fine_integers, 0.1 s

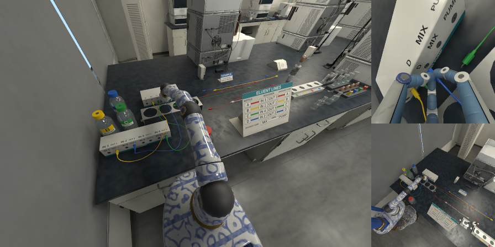R 856 -6 66, 60 -2 -80, -80 1 -60, 1, tips 0 -4 139, 10 2 143, -11 3 142. Base. Camera 13 123 718, 62 -23 -75, -35 -94 0
85580,-616,6645,-18420,18726,-6317,107,0,-419,13911,1023,242,14251,-1059,256,14245,0,0,0

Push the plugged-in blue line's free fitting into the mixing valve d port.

85914,-303,6103,-18461,18780,-6210,1651,0,833,13034,-1784,-1037,11835,1695,-941,11969,1,-3,0
